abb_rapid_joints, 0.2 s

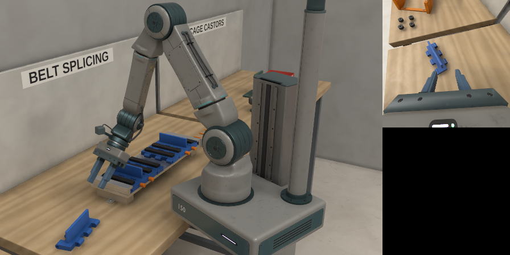R joints 77 29 4 134 78 39 25, 309 -323 123, 65 9 -76, 16 -99 2, 44. Torso joints 602. Base. Camera 884 839 802, -59 -72 -36, -77 63 0
MoveAbsJ [76.5,29.4,3.8,133.5,78.2,39.4,24.7], vmax, fine, tool0;
g_MoveTo 44.1;
Set_torso [601.7];
Set_base [0.0,0.0,0.0];

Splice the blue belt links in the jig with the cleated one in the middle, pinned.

MoveAbsJ [72.7,31.7,4.7,130.1,72.2,40.1,27.1], vmax, fine, tool0;
Set_base [-0.1,0.0,0.0];
